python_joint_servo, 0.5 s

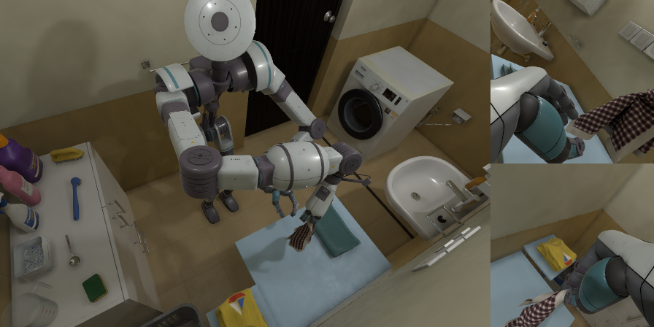R joints 119 16 -99 90 81 -116 139, 713 -9 1218, 0 -2 -100, 31 -95 2, 0, tips 21 50 153, 32 63 155, 6 60 154. L joints 53 36 -88 120 140 101 -3, 593 52 947, 91 -36 -22, -37 -93 -1, 32, tips 21 -32 153, 30 -84 154, 6 -84 154. Torso joints 534. Base. Camera 851 -450 2055, -45 36 -82, 55 83 6
right.servo_j([2.084, 0.278, -1.725, 1.562, 1.411, -2.030, 2.431])
right.gripper.move(0.000)
right.move_thumb(0.021, 0.050, 0.153)
right.move_index(0.032, 0.063, 0.155)
right.move_middle(0.006, 0.060, 0.154)
left.servo_j([0.923, 0.622, -1.537, 2.101, 2.449, 1.763, -0.051])
left.gripper.move(0.032)
left.move_thumb(0.021, -0.032, 0.153)
left.move_index(0.030, -0.084, 0.154)
left.move_middle(0.006, -0.084, 0.154)
torso.move(0.534)
base.move(0.000, 0.000, 0.000)

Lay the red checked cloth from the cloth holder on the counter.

right.servo_j([2.118, 0.227, -1.783, 1.479, 1.519, -2.030, 2.541])
right.move_thumb(0.025, 0.079, 0.141)
right.move_index(0.029, 0.042, 0.146)
right.move_middle(0.007, 0.051, 0.150)
left.servo_j([0.854, 0.555, -1.476, 2.029, 2.347, 1.791, -0.028])
